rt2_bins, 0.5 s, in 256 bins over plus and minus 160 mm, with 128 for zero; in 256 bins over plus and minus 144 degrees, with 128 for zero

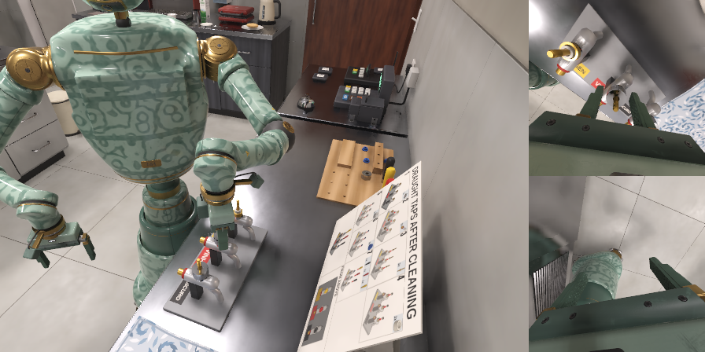R 327 -250 822, 0 0 -100, 0 -100 0, 110. L 511 173 1023, -1 -1 -100, 100 -1 -1, 46. Base. Camera 987 142 1561, -76 20 -61, 24 97 2

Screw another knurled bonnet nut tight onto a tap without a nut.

0 128 128 128 128 128 128 0 128 128 127 128 128 150 120 128 128 128
